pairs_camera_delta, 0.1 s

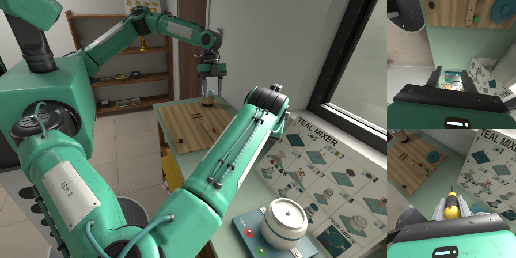R 199 24 605, 21 35 91, 93 22 -30, 32. L 80 -142 801, 6 97 24, 98 -10 19, 50. Base. Camera 647, 3 -82 -57

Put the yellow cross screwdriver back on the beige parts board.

R: position x=-25 y=-20 z=+43 rotation rx=+7.4 ry=-5.7 rz=-6.3 grip=-32 | L: position x=+0 y=+0 z=+0 | base forward=+0 left=+0 turn_left=+0.0
